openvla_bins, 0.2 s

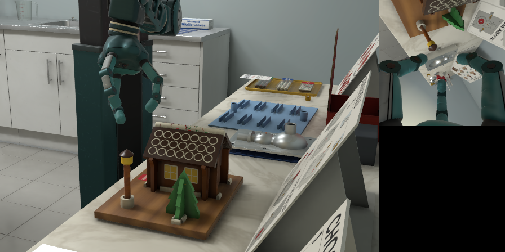R -114 -35 909, 15 90 -42, 50 -43 -75, 60, tips 0 -38 153, 33 19 152, -33 19 152. Base. Camera 1234, 2 -96 -29

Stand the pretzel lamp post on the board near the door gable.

129 122 130 120 128 129 104 128 128 128 128 128 128 128 128 128 128 128 128
